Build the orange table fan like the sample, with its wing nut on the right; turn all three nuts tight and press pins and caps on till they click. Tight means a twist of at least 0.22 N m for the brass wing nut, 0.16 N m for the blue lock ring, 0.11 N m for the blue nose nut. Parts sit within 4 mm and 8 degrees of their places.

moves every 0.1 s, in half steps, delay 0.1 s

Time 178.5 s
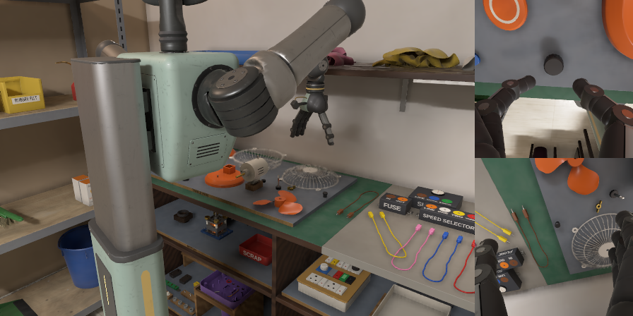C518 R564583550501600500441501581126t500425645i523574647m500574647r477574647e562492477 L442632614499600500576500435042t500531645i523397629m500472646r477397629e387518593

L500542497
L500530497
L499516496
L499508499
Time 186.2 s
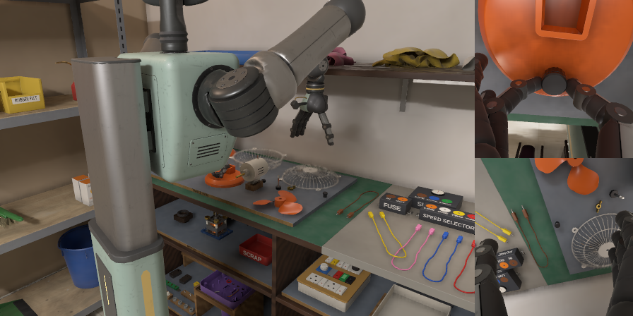C518 R564583550501600500441501581126t500425645i523574647m500574647r477574647e562492477 L477635603498600497577500437022t500521644i523423645m500481645r477423645e426509604

Lt500499500i500499500m500501500r500499500
Lt500501500i500499500m500499500r500499500
hold
Lt500501499m500500499
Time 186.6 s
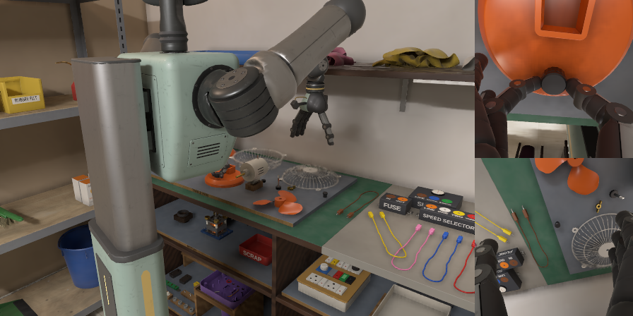C518 R564583550501600500441501581126t500425645i523574647m500574647r477574647e562492477 L478635602498600497577500437026t500522644i523422645m500479646r477422645e426509604

Lt500501500
Lt500503500m500498500
Lt500504500m500498500
Lt500503500
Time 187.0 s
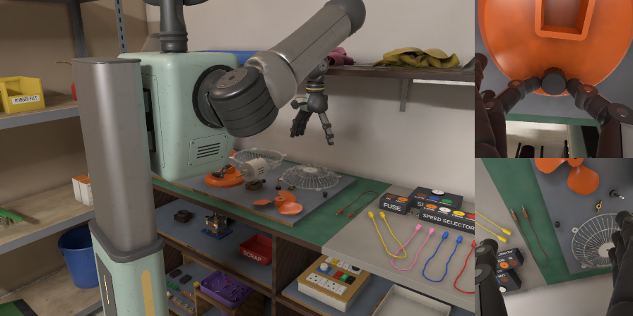C518 R564583550501600500441501581126t500425645i523574647m500574647r477574647e562492477 L478635602498600497577500437029t500524644i523422645m500478646r477422645e426509604

Li500492496m500498500r500492496
Li500485491r500485491
Lt500501501i500481489m500498501r500481489
Li500484489r500484489
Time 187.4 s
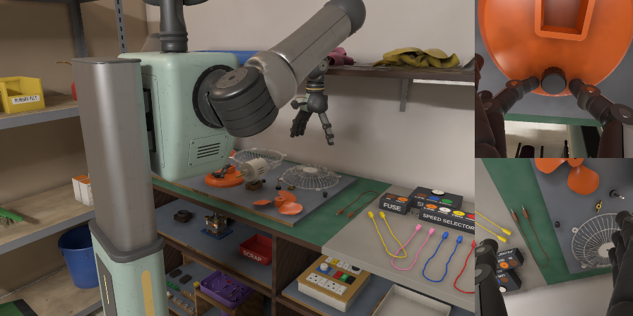C518 R564583550501600500441501581126t500425645i523574647m500574647r477574647e562492477 L478635602498600497577500437033t500526644i523413640m500476646r477413640e426509604

Li500489492r500489492
Li500495495r500495495
L499496499i500497498r500497498
L499492499
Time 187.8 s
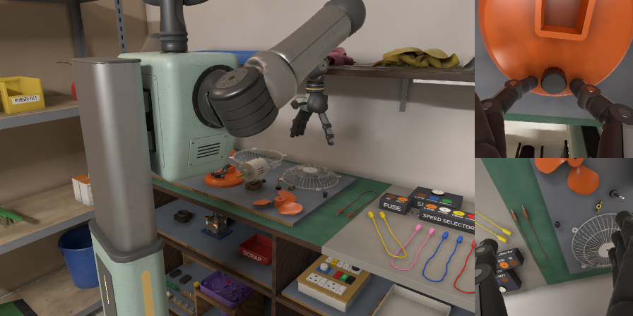C518 R564583550501600500441501580126t500425645i523574647m500574647r477574647e562492477 L478635602498600497577500437035t500527645i523403634m500474647r477403634e426509604

L499486499501500499500i500496496r500496496
L501478499504500499500i500496497r500496497
L501478499504500499500
L499482499
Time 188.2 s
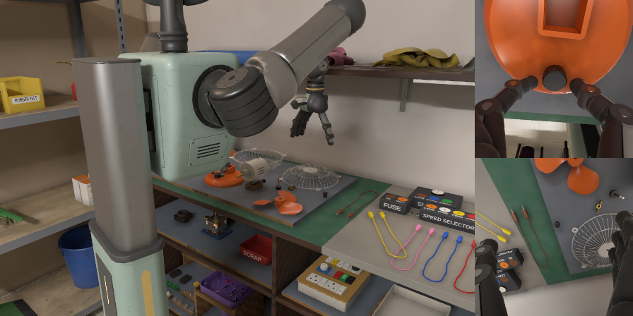C518 R564583550501600500441501580126t500425645i523574647m500574647r477574647e562492477 L478632603499600499577500437035t500527645i523399630m500474647r477399630e424507604

L499488499
hold
hold
Lt500498500m500502500
